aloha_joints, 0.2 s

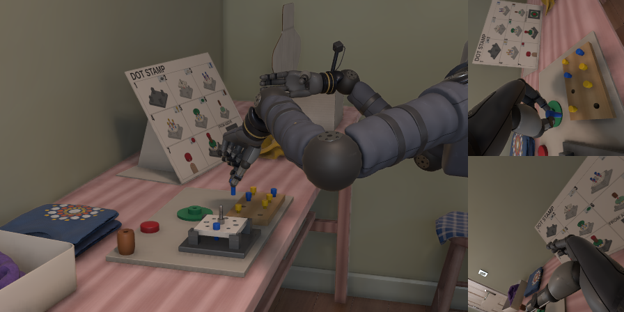R joints 25 25 10 100 -93 60 -132, 597 -227 260, 14 99 6, 99 -14 -3, 96, tips 15 -12 123, 21 106 124, 4 106 125, -13 107 122, -28 104 102. L joints 69 59 -69 116 61 -58 -5, 551 201 108, 33 20 -92, -55 84 -1, 2, tips 15 -35 124, 16 -60 125, 6 -44 67, -10 -40 59, -21 -40 53. Torso joints 681. Base. Camera -49 1543 562, 39 -88 -26, -91 -41 0
[1.197, 1.026, -1.210, 2.028, 1.067, -1.010, -0.084, 0.02, 0.015, -0.035, 0.124, 0.016, -0.060, 0.125, 0.006, -0.044, 0.067, -0.010, -0.040, 0.059, -0.021, -0.040, 0.053, 0.435, 0.436, 0.182, 1.748, -1.620, 1.041, -2.299, 1.00, 0.015, -0.012, 0.123, 0.021, 0.106, 0.124, 0.004, 0.106, 0.125, -0.013, 0.107, 0.122, -0.028, 0.104, 0.102, 0.681, 0.000, 0.000, 0.000]

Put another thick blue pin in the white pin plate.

[1.190, 1.144, -1.176, 2.009, 1.162, -0.974, -0.177, 0.00, 0.016, -0.044, 0.122, 0.017, -0.052, 0.123, 0.006, -0.044, 0.066, -0.010, -0.041, 0.059, -0.021, -0.041, 0.053, 0.436, 0.436, 0.182, 1.747, -1.620, 1.041, -2.299, 1.00, 0.015, -0.012, 0.123, 0.021, 0.106, 0.124, 0.004, 0.106, 0.125, -0.013, 0.107, 0.122, -0.028, 0.104, 0.102, 0.681, 0.000, 0.000, 0.000]
